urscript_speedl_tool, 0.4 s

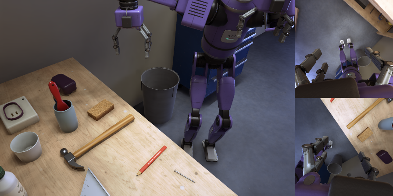R -56 442 784, 4 99 -10, -99 5 12, 104. L 401 370 761, 0 100 0, -100 0 7, 128. Camera 739, 0 66 76, 100 0 0

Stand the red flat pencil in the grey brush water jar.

speedl(in_tool([0.036, -0.024, 0.193, 0.36, 0.47, 0.33]), a=5) # right
rq_move(118) # right
speedl(in_tool([0.000, 0.000, 0.000, 0.00, 0.00, 0.00]), a=5) # left
rq_move(0) # left
